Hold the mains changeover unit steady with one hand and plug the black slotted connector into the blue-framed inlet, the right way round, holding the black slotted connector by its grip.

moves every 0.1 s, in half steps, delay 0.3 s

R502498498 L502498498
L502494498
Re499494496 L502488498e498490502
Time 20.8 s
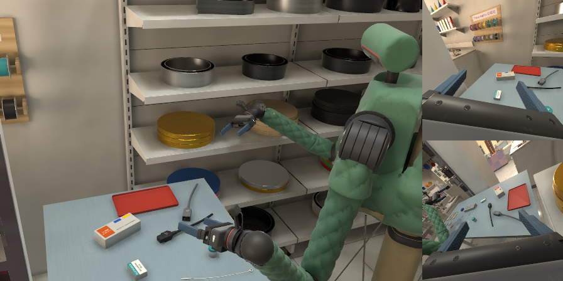C527 R536707678435530430440535572110e684748716 L499691493422514561561538570110e605773518

R502498500e501486492 L502480500e497480504
Re506480489 L502472500e499472504
Re508476487 L502466498e497466504
Re508472485 L502460498e498462502
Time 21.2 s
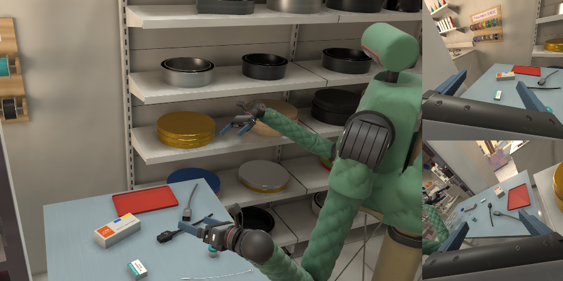C527 R536707678435530430440535572110e684748716 L499689493422514561561538570110e605772518

Re508470485 L502458498e497460504
Re506470487 L502460500e500462502
Re506474489 L502466500e499466504
R502498498e504478490 L502470498e498472502
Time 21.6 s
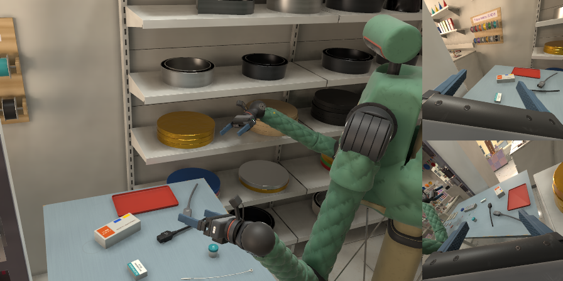C527 R536707678435530430440535572110e686743714 L499682493422514561561538570110e605766518

R502496498e499484494 L502478498e498480502
Re496492497 L502486498e498490502
hold
hold
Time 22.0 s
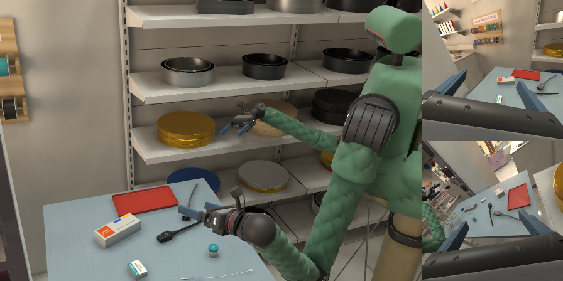C527 R536707677435530430440535572110e689737711 L499676493422514561561538570110e605759518

L502500502
L500508514492504499500
L495522530484510498500
L490540551472518496500
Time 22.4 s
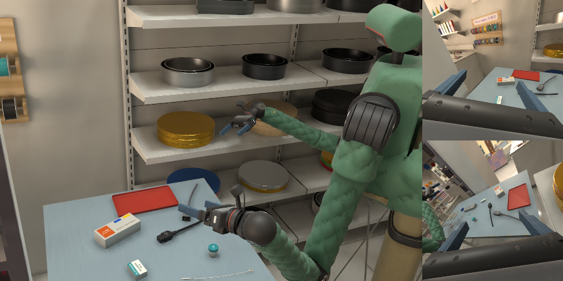C527 R536707677435530430440535572110e689736711 L499675493422514561561538570110e605757518

L485558571460524494500
L483568582455528493500
L482572586453530493460e509494453
L482572586451530492460e500492451
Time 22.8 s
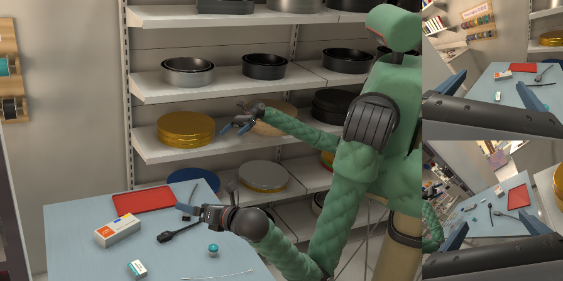C527 R536707678435530430440535572110e689736711 L496683503430528565569548554110e609757513

L483572584451530492460e491488444
L482572586451530492467e481486438
L483572582451530492500e469482440
L483570580450530494500e456480443
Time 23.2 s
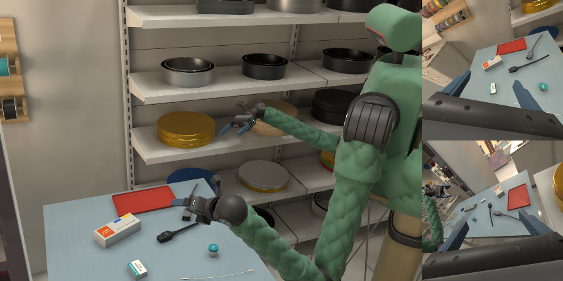C527 R536707678435530430440535572110e689736711 L492699521446554564580557519072e610756502

L481568580450530494500e444476447
L481568582451530492500e430472453
L479566580453528493500
L480566578453530493500
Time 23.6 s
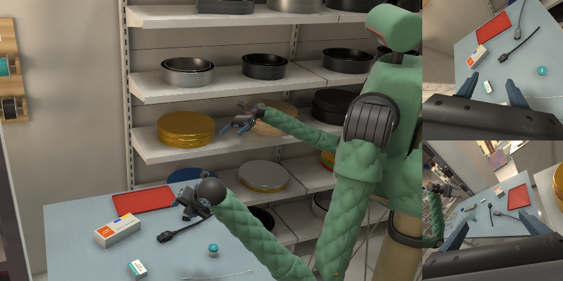C527 R536707677435530430440535572110e689737711 L488714538462578550583553482060e603752490

L480566578451530492500
L479564580451530492500e388452476
L480564578453530493500e380442477
L478564576453530493500e382446506
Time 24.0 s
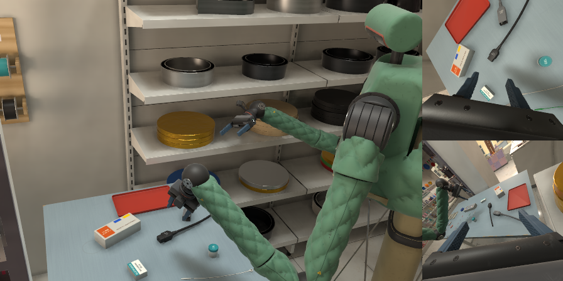C527 R536707677435530430440535572110e689736711 L484727553474592530579538452060e592747485

L479566572455528493500
L481578558464522496500
L482588536476516498500
L490576513490508498500
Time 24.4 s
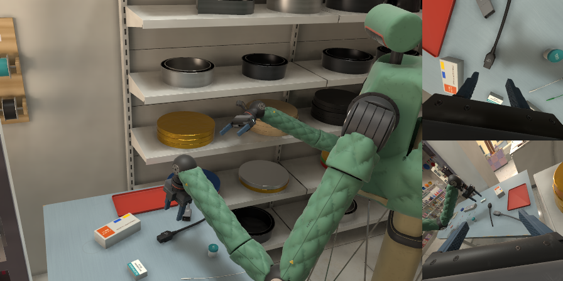C527 R536707677435530430440535572110e689736711 L478744571483599497566509426060e565735484

L496554501
R502496498 L501526496
hold
L500498500500500500500
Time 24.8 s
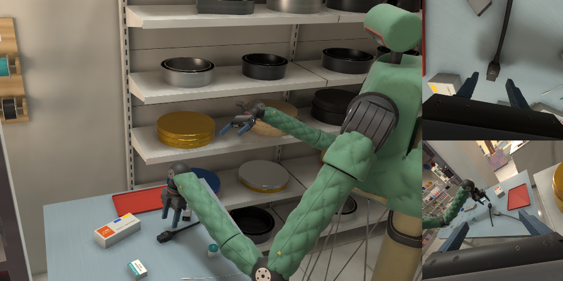C527 R536707678435530430440535572110e690736711 L475758575484598487561500421060e562735488

hold
L500500500
L501510496
L499526494
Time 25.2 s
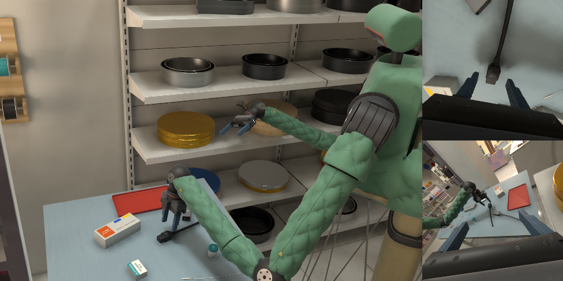C527 R536707678435530430440535572110e689736711 L475761575484598488561500420060e563736488

L495542491500500502500e502500500
L493548491e502500500
L493544491
L497530495500500500500
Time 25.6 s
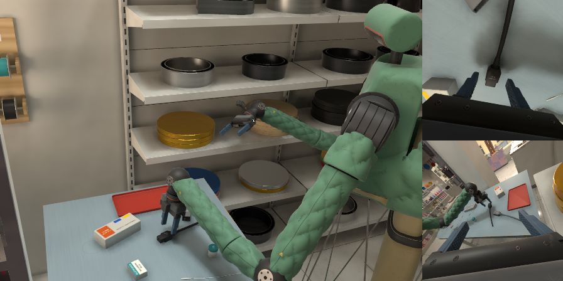C527 R536707677435530430440535572110e689736711 L474766574484598487561500420060e564736487

L498514498
L502502500
hold
hold
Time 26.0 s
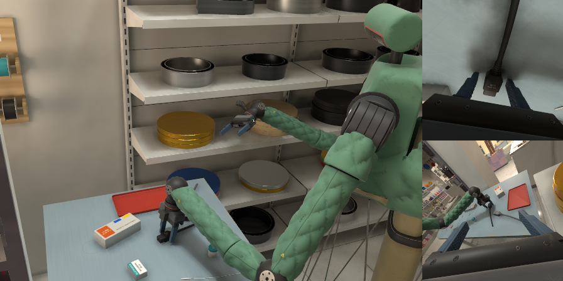C527 R536707678435530430440535572110e689736711 L473773573484598487561500421060e565736486

hold
hold
L502496498
L502494498
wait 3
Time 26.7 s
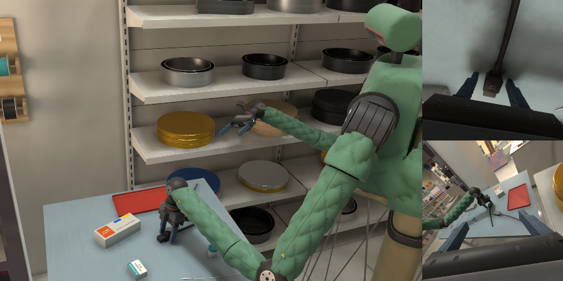C527 R536707678435530430440535572110e689736711 L473773573483598487561500420060e565737486

L502498500500500500460
L502498500500500500460
L502496498500500500460
L502496498500500500461
hold
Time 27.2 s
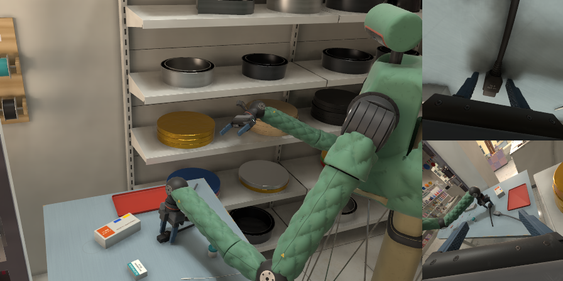C527 R536707678435530430440535572110e689736711 L473773573484598487561500420039e565737486

hold
L500486500
L500466500500498500500
L494440501500494500500
L487418504500488500500
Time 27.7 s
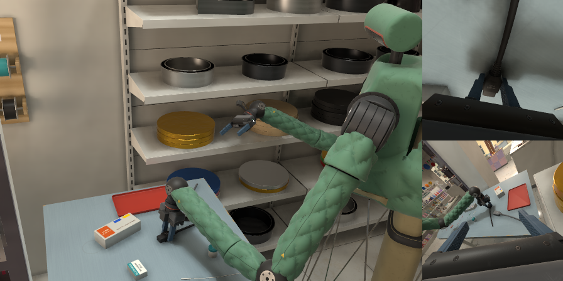C527 R536707678435530430440535572110e689736711 L473773573484598487561500420034e565737486

R498498490 L471420506500476500500
R488498472 L454444511500460500500e455496566
R474498447 L439472515500450500500e455496582
R458498421502500500500 L433488516500444500500
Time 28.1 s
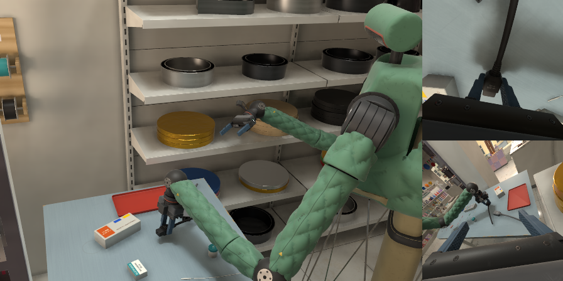C527 R536707677435530430440535572110e689736711 L472763573484598486564500423034e562735488

R442506404504498499500 L433494514500444502500
R428520404510496498500e404516465 L433496512500444502500
R415532410517496497488e390510465 L433496516500444502500
R407540419521494495500e384500468 L432496520500444500500
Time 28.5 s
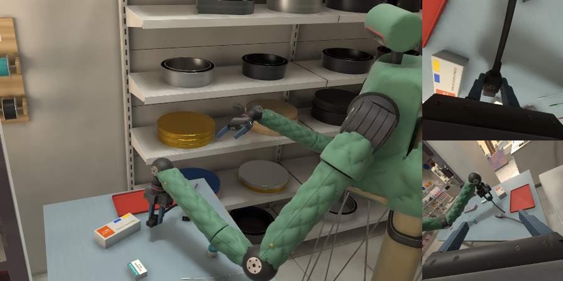C527 R529708665435531430440535572110e679739706 L458756576491598482588499453034e553735507

R406542427521494495500 L433496524500446502500
R406542427521494495500 L433496528500444502500
R406544427521494495500 L430496532500442502500
R406544427523494495500 L428494533500442502500e439440594
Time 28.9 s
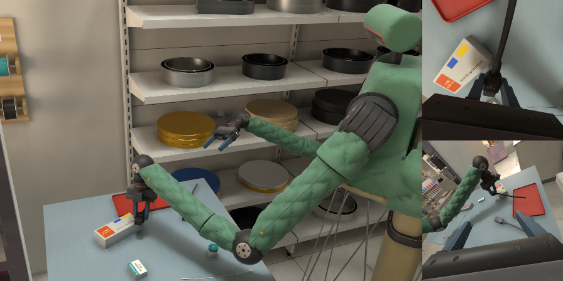C527 R511715647439540432437528573098e658740699 L444756580499598479600499491034e545731525

R406544429523494495500 L430494536498444502500e436430587
R408542429521494493500 L430494536500446502500
R406542427521494493500e383466445 L431494538500446502500
R406542429523494495500e386460440 L434494534500448502500
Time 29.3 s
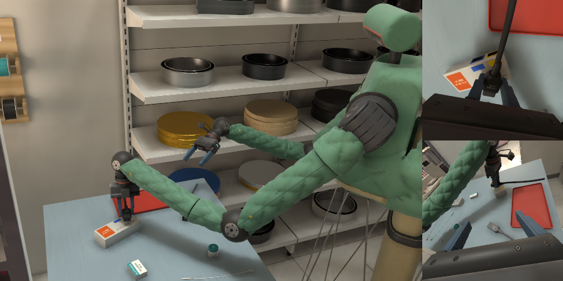C527 R492724633443551436435520573098e641737694 L430756586507598480596499527034e538724539

R408544429523492495500e388456438 L447494530499458504500
R408544431521494495500e389450436 L464492521499470504500
R410544429521494495500e390444428 L482494511500482502500
R410542429523494495500e389436420 L493492503
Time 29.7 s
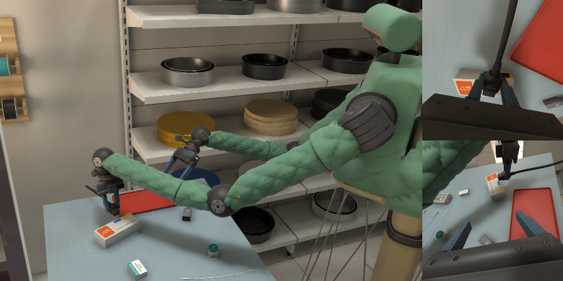C527 R472734618448563442432512572098e619731684 L416756593515597483579499561034e526709554

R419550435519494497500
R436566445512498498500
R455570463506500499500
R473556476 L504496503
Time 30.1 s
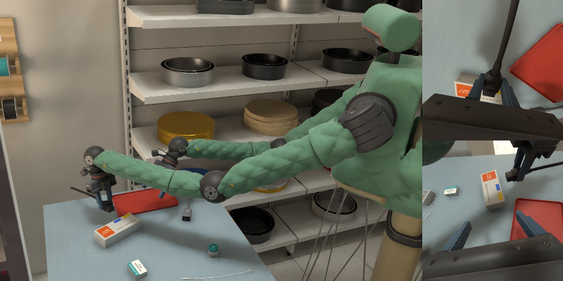C527 R452744603454573449428503570098e597721670 L410756596516598485569499573034e521701559

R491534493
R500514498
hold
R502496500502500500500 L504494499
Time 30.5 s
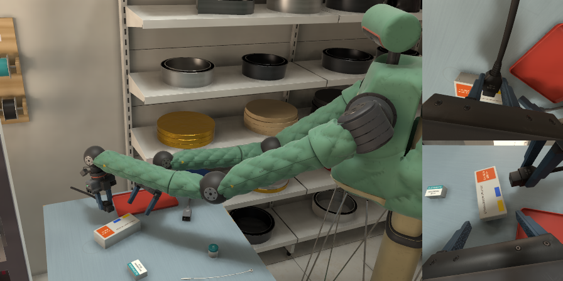C527 R441757594456576453427500569098e587715659 L410756596516598485569499572034e521701559

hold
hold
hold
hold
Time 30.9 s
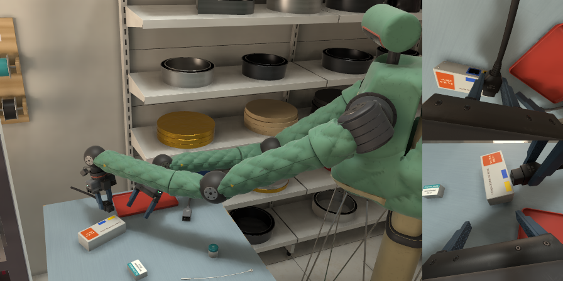C527 R441759593456577454427500569098e587714657 L410756596516598485569500572034e521701559

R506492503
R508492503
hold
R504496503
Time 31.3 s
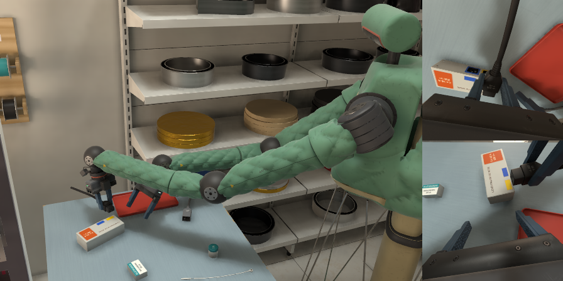C527 R441759593456577454427500569098e587714657 L410756596516598485569499572034e521701559

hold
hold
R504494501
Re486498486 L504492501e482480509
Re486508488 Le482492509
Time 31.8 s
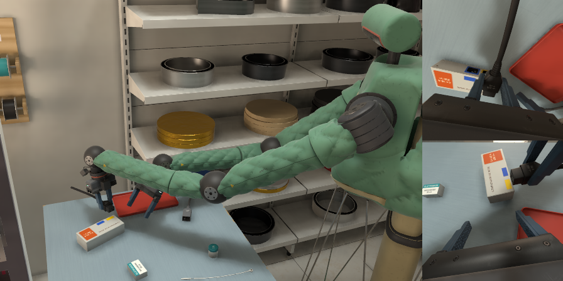C527 R441759594456577454427500569098e587715658 L410756596516598485569499572034e521701559

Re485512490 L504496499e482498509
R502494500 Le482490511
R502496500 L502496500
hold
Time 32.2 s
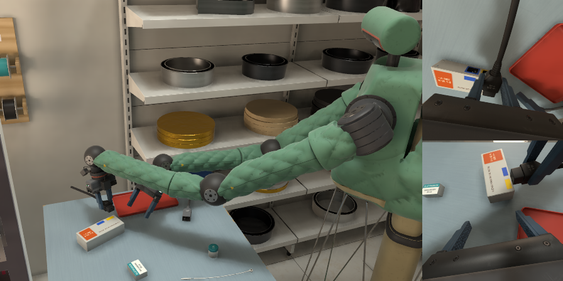C527 R441759594456577454427500569098e587718658 L410756596516598485569500572034e521705559

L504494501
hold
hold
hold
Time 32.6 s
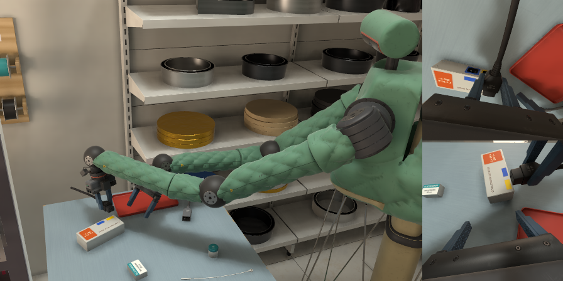C527 R441759594456577454427500569098e587719659 L410756596516598485569499572034e521705559

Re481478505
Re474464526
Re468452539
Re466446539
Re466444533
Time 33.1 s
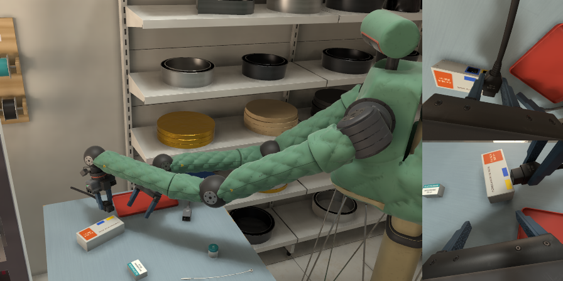C527 R441759593456577454427500569098e586716662 L410756596516598485569499572034e521706559

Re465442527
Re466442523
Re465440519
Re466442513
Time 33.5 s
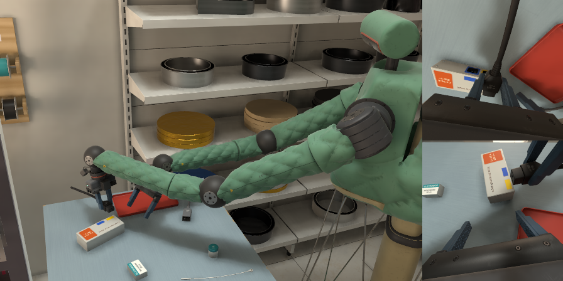C527 R441759594456577454428499569098e582709671 L410756596516598485569500572034e521706559

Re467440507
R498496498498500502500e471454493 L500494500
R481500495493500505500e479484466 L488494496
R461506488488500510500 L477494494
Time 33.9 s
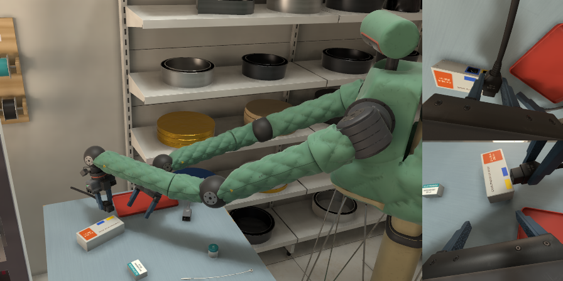C527 R441759594455577454428499569098e575694680 L410756596516598485569500572034e521706559

R441510479483502516500 L473494494
R431516473481502517500 L481494495
R442522471486502512500 L492494497
R460524471493502509500
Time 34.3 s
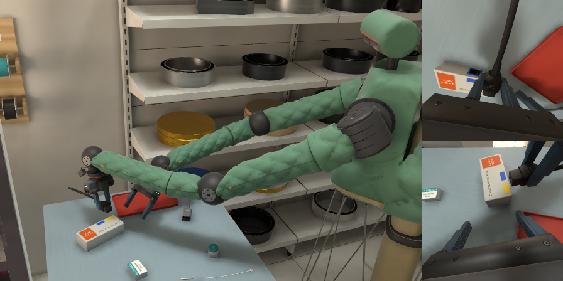C527 R436760593453573450428500569098e573692677 L407756595516598485569499572034e518702559

R474520474497502506500
R483520477
R491518478500500500500 L506494501
R499514484e470458394
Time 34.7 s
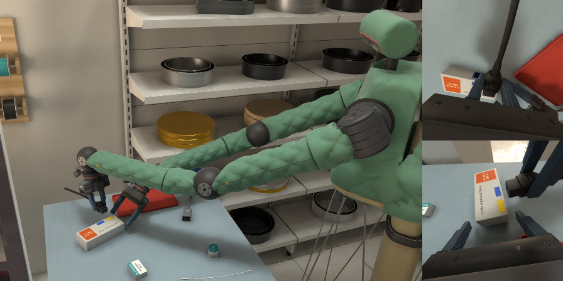C527 R423765587447563444428501570098e570696658 L403756595516598485569499572034e516698560

R503500492e475460425
R503486505502502502500e483472451
R512486504e493486456
hold
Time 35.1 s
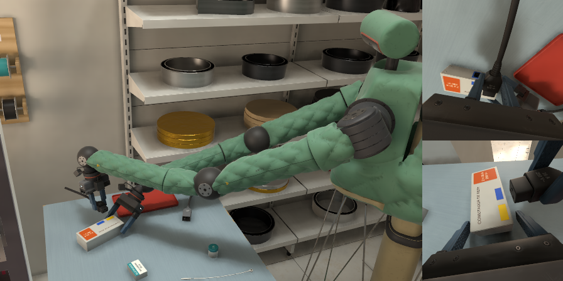C527 R419771582447563443428502569098e566693642 L404756595516598485569499572034e516698560

hold
R514488502500500500460
R512486502500500500460
R512486502500500500460
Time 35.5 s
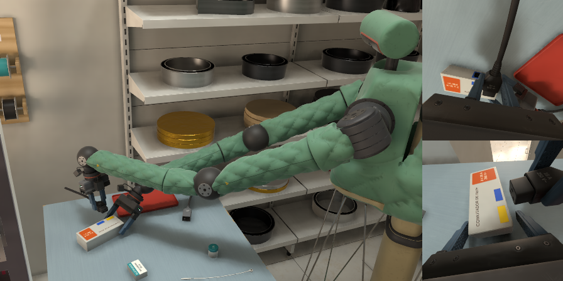C527 R418771582446563444428501570098e565691641 L404756595516598485569500572034e516698560

R514486504502502502460
R515486506502502502490
R524486512502502500490
R535486511500504500490
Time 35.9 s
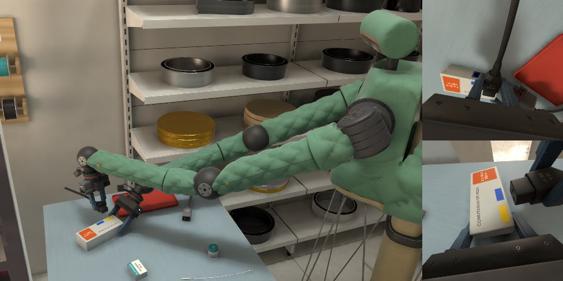C527 R418771582446563443428501569076e565691641 L404756595516598485569499572034e516698560

R544488515 L506498499
R551490512500506500500 L510512500500502502500
R549492510500508500500 L515530496502504502500
R532492505 L521550495502508502500
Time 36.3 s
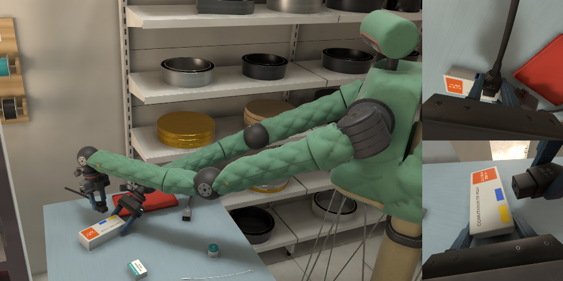C527 R421771583445563445430501571076e567693651 L404756595516598485569499572034e516698560

L523558495500508502500
R507494497 L521550497500506502500
L515530496500504500500
L508512499
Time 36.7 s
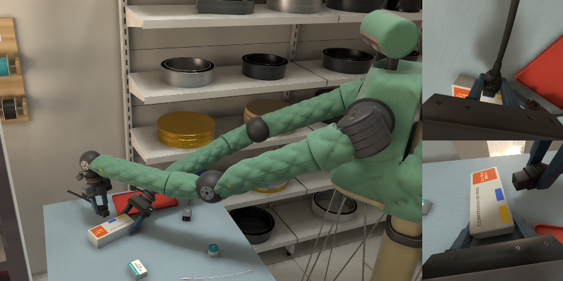C527 R429771585443563447433500574076e570693665 L406762594515598485571500570034e518702559

L506500501
R506492503
hold
hold
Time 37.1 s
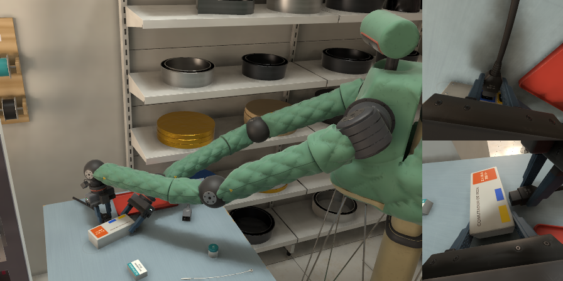C527 R429771584443562447432500574076e570693665 L408771594514598485573500568034e520705559

R506492501 L507494495
L509494491
L512494490
L511494492
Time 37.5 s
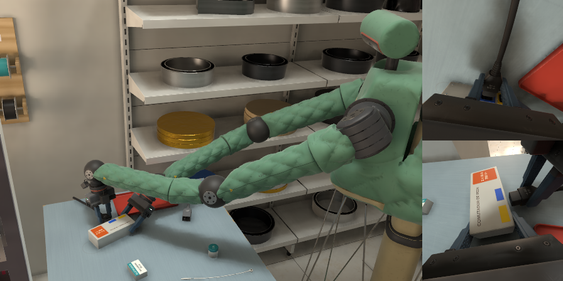C527 R429771585443563447432500574076e570693665 L408771594514598485573500568034e520705559

L512494490500498500500
R504492503500502500500 L514494488
R501492504 L518496487
R498492510500506500500 L519498485498500500500
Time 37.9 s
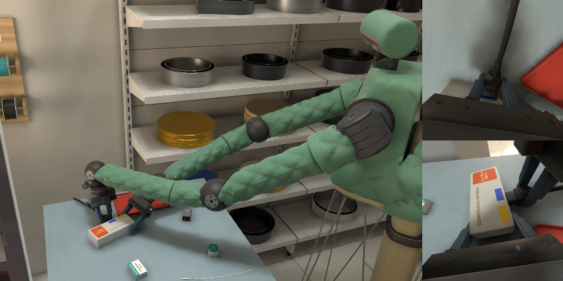C527 R429771585443563447432500574076e570693666 L410771592514598485573500568034e522709556

R496492514502508502500 L519498485496498497500
R493490519502510502500 L519500485497498495500
R491490521502512502500 L521500485497498495500
R488490524500514502500 L521502483495498495500
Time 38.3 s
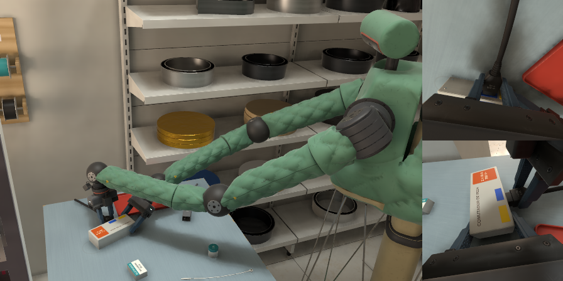C527 R430771584443563447432501573076e570693666 L411771590514598485573500568034e525712555

R486490526501516504500 L523502481
R482490527501516504500 L523502481
L521502483
hold
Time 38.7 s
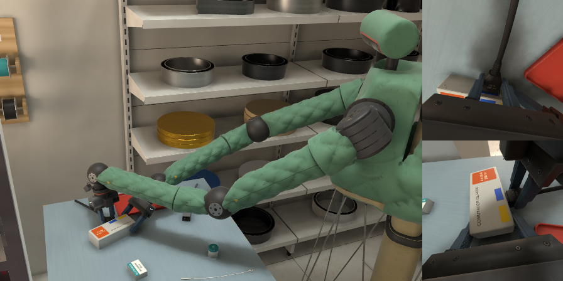C527 R430771584443563447432501574076e570692667 L413771588515598485572500569035e526714553

R492492515501508504500 L509502493499500496500
R497494506500504502500 L502500500498502498500
R502494498500500502500 L497498504500502502500
R509494491500496500500 L495496507502504502500
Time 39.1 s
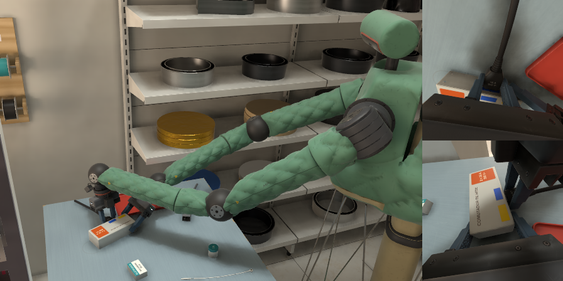C527 R430770585443563448433501574076e570692667 L414770587515598485572500569034e527715553

L497494506
R509492493 L499494504
R509492495500498500500
hold
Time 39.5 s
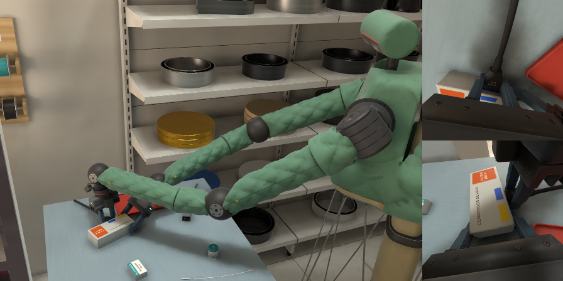C527 R429771585443563447433501574076e570693665 L413771588514598484573500568034e526714553

R511492496
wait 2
L502496502502498502510
L502496500502498502507
L490496511
L478496523500500500500
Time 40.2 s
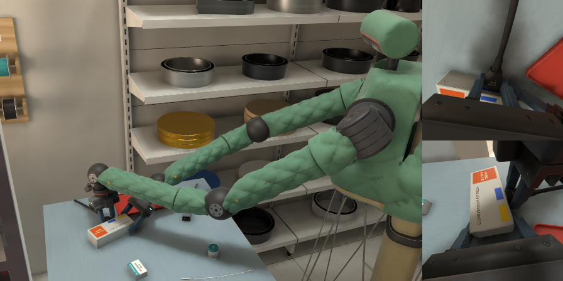C527 R429771585442563447433500574076e570693665 L413771588514598484573500568034e526714553

L475494531
L482494527
L491494517
hold
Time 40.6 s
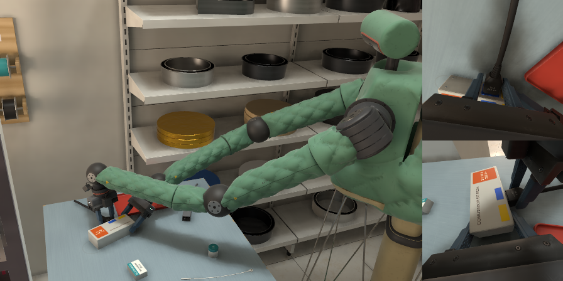C527 R430771584443563447432501573076e570693666 L410771591514598485573500569041e522708557

hold
R504492499 L504492499500500502483
hold
L504496501500500500500
